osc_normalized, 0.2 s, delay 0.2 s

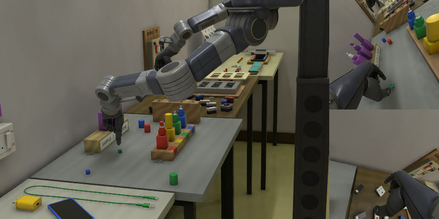R 539 -371 171, 0 0 -100, 88 -48 0, 47, tips 15 4 124, 15 89 125, 6 43 74, -10 40 66, -22 39 60. L 531 196 52, 0 0 -100, -35 94 0, 13, tips 15 -27 125, 15 -67 126, 7 -43 74, -10 -40 66, -22 -39 60. Base. Camera -116 1641 576, 30 -92 -26, -95 -30 -4

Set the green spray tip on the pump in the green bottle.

[0.000, 0.000, 0.000, 0.000, 0.000, 0.000, 0.03, 0.000, 0.000, 0.000, 0.000, 0.000, 0.000, 0.000, 0.000, 0.000, 0.000, 0.000, 0.000, 0.000, 0.000, 0.000, 0.000, -0.002, -0.081, 0.000, 0.000, 0.000, 0.74, 0.000, 0.000, 0.000, 0.000, 0.000, 0.000, 0.000, 0.000, 0.000, 0.000, 0.000, 0.000, 0.000, 0.000, 0.000, 0.000, 0.000, 0.000]
